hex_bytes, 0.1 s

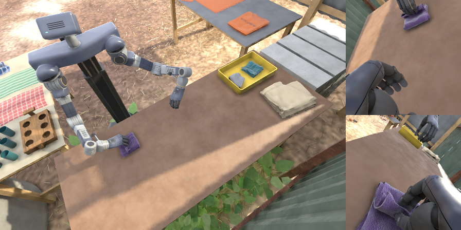R -440 1120 510, 29 94 17, 81 -33 49, 3, tips 16 41 122, 21 60 125, 4 59 125, -13 54 121, -28 56 109. L -74 1026 756, -1 100 0, 57 0 82, 47, tips 15 -16 124, 21 -78 125, 4 -78 126, -13 -78 122, -27 -80 109. Base. Camera 1959, -8 84 54, 100 9 0

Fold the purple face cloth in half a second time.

80080080080F806802FEB80080080080080080080080080080080080080080080080080080080080080083C800800800800800800800800800800800800800800800800800800
